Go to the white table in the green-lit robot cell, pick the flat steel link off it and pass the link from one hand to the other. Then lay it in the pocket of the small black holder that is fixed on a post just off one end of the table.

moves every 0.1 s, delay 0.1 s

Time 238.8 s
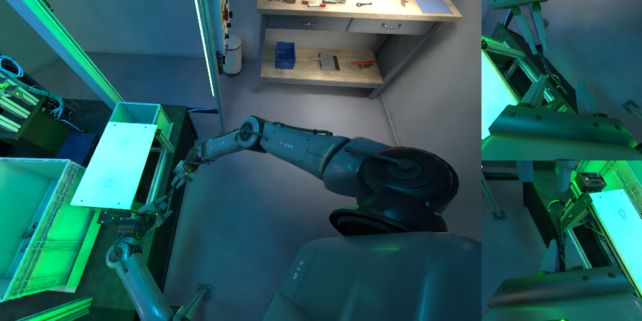C565 R422713314439566455421449533016e516612323 L419706289511585552547542422059e465641195

R502497497501492500500 L504496503
R501498499501496500500 L502498501501501498500
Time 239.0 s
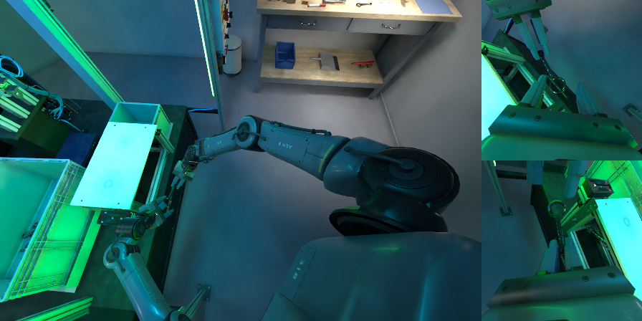C565 R423713313444567451418449525016e514611322 L420705290515583554546542422059e464640196

R501500499500498500500
L500500500
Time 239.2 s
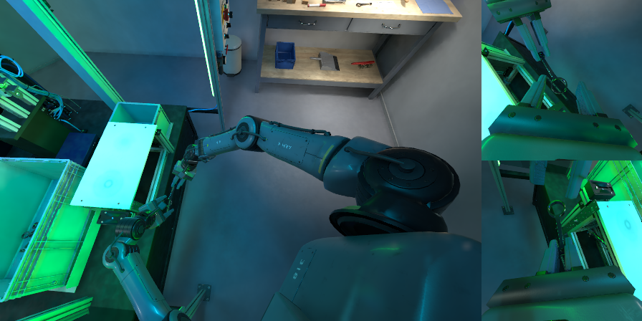C565 R423712313445567451417449523016e513610322 L421705290516583554547542422059e463640197

hold
R500499500
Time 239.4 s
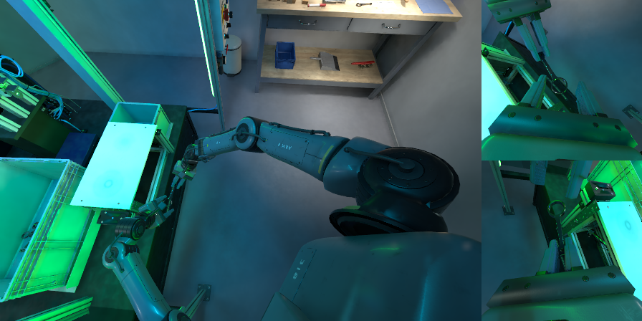C565 R423712313445567450417449522016e513611322 L421705290516583554547542422059e463640197

hold
hold
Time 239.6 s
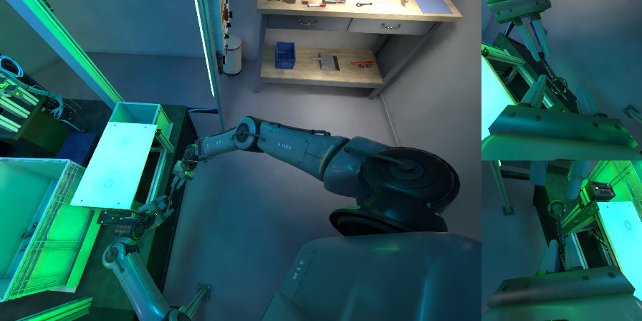C565 R423712313445567450417449523016e513611322 L421705290516583554547542422059e463640197

hold
L499503501
L499506503
